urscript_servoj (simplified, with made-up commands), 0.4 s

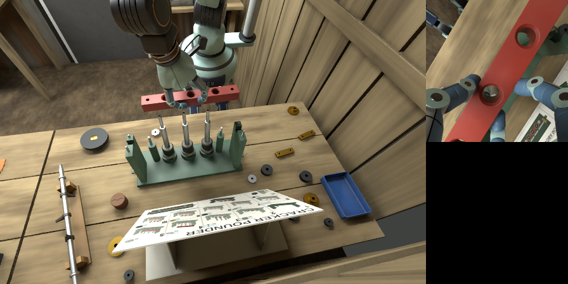R joints 24 22 78 16 86 -30, 450 -141 290, -15 29 -95, 99 7 -13, 40, tips 0 -29 152, 23 15 147, -23 15 147. Torso joints 238. Base. Camera 872 -172 685, -55 13 -82, 18 98 4
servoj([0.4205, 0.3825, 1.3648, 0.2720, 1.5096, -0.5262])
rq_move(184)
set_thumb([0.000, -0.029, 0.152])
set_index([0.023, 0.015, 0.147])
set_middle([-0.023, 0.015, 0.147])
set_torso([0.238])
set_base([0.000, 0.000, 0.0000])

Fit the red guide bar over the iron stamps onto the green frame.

servoj([0.4418, 0.4809, 1.2142, 0.2618, 1.5646, -0.5249])
rq_move(210)
set_thumb([0.000, -0.005, 0.144])
set_index([0.020, -0.002, 0.142])
set_middle([-0.021, -0.001, 0.143])
set_base([0.000, 0.000, 0.0002])
